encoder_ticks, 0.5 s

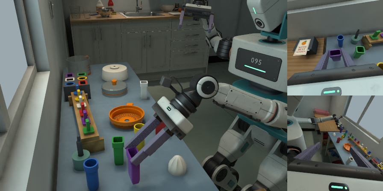R joints 103 126 -39 124 -23 82 -26, 216 -307 338, 64 64 -42, 74 -67 11, 128. L joints 80 13 -50 54 -137 66 19, 794 129 126, 74 -16 -66, -21 -98 0, 49. Torso joints 203. Base. Camera 1041 599 546, -46 -78 -43, -86 51 0
3216,3485,1601,3464,1784,2979,1756,128,2963,2199,1476,2659,490,2799,2261,49,203,0,0,2048

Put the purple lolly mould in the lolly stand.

3212,3482,1607,3460,1784,2979,1759,128,3063,2123,1467,2695,422,2964,2418,39,200,0,0,2048
